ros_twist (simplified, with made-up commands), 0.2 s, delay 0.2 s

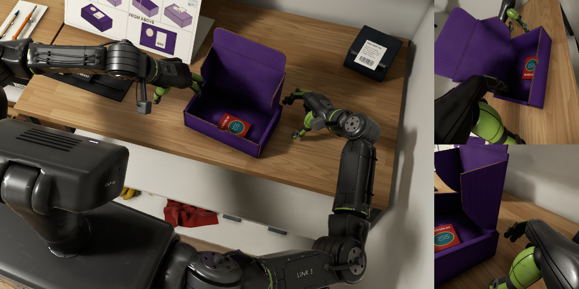R 580 -235 43, -7 50 -86, 85 48 21, 80, tips 15 0 124, 24 94 125, 6 94 125, -10 40 66, -22 39 60. L 486 47 120, 16 11 -98, -61 79 -1, 90, tips 15 6 125, 24 -99 125, 6 -99 125, -10 -41 66, -21 -39 60. Base. Camera -109 -288 1068, 46 18 -87, 37 -93 1

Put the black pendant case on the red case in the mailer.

right_twist: {linear: {x: 0.000, y: 0.000, z: 0.000}, angular: {x: 0.00, y: 0.00, z: 0.00}}
right_gripper: {position: 0.080}
right_thumb: {thumb_x: 0.000, thumb_y: 0.000, thumb_z: 0.000}
right_index: {index_x: 0.000, index_y: 0.000, index_z: 0.000}
right_middle: {middle_x: 0.000, middle_y: 0.000, middle_z: 0.000}
right_ring: {ring_x: 0.000, ring_y: 0.000, ring_z: 0.000}
right_little: {little_x: 0.000, little_y: 0.000, little_z: 0.000}
left_twist: {linear: {x: 0.033, y: 0.210, z: -0.025}, angular: {x: -0.01, y: 0.00, z: 0.65}}
left_gripper: {position: 0.089}
left_thumb: {thumb_x: 0.000, thumb_y: 0.000, thumb_z: 0.000}
left_index: {index_x: 0.000, index_y: 0.000, index_z: 0.000}
left_middle: {middle_x: 0.000, middle_y: 0.000, middle_z: 0.000}
left_ring: {ring_x: 0.000, ring_y: 0.000, ring_z: 0.000}
left_little: {little_x: 0.000, little_y: 0.000, little_z: 0.000}
cmd_vel: {linear: {x: 0.000, y: 0.000}, angular: {z: 0.00}}
